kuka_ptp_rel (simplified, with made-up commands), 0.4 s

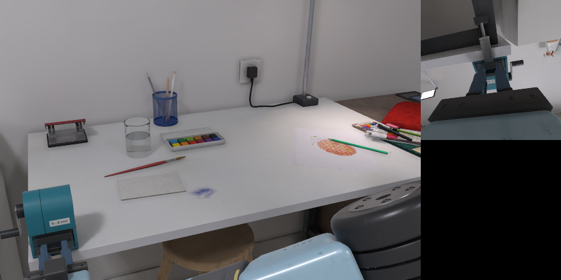R joints -110 89 -54 65 -42 58 129, 450 803 22, 100 0 1, 0 100 0, 23. Camera -222 778 495, 86 -34 -38, -37 -93 0

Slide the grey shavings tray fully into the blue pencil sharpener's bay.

PTP_REL {A1 0.58, A2 0.07, A3 -0.24, A4 -0.02, A5 -0.19, A6 -0.60, A7 0.08}
GRIP(13.0)
